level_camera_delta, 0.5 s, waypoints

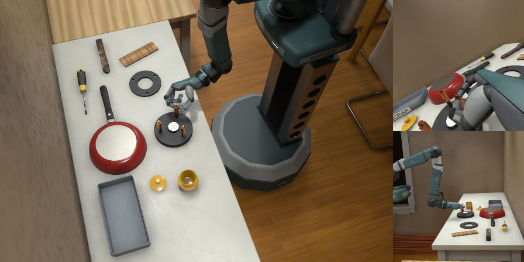R -55 1212 786, -27 38 -89, -95 2 30, 0, tips 19 36 105, 19 58 108, 6 45 63. Base. Camera 1293, 1 87 50, 100 -2 0

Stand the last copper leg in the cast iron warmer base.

R500510500500500500499t501516491i503483488m500500500 B500500500
